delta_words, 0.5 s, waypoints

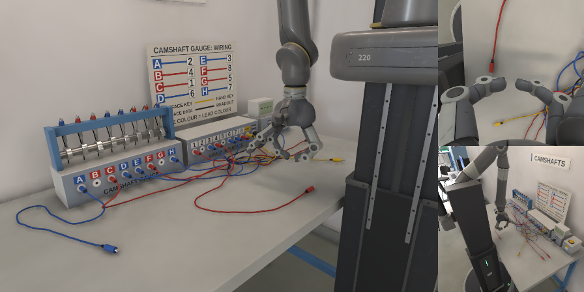R 195 314 775, 0 100 0, -78 0 63, 14, tips 0 -20 158, 30 125 157, 0 17 160, -30 124 157. Base. Camera 1255, -1 33 95, 100 4 0

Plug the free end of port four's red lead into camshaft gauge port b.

R right 38 down 19 near 4 cw 9 close 1t500500500i500500500m500500499r500501500 B500500500
